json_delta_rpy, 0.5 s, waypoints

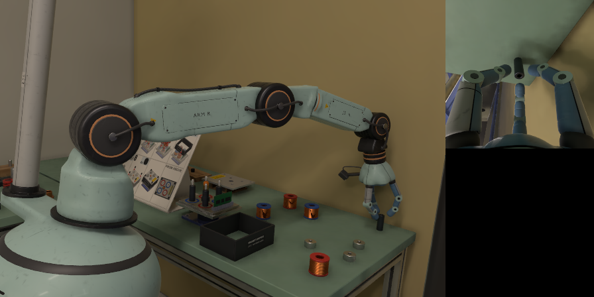R 684 -278 55, 14 -16 -98, 97 -16 17, 32, tips 0 -24 146, 20 12 147, -21 12 147. Base. Camera -478 -728 472, 72 66 -22, 68 -73 5

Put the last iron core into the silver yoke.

{"arm": {"position": {"x": 0.2, "y": -0.7, "z": -11.8}, "rotation": {"roll": 0.0, "pitch": -0.1, "yaw": 0.0}, "thumb": {"thumb_x": 0.0, "thumb_y": -0.8, "thumb_z": 0.0}, "index": {"index_x": -0.1, "index_y": -0.1, "index_z": 0.0}, "middle": {"middle_x": -0.1, "middle_y": 0.3, "middle_z": 0.1}}, "base": {"forward": 0.0, "left": 0.2, "turn_left": 0.0}}
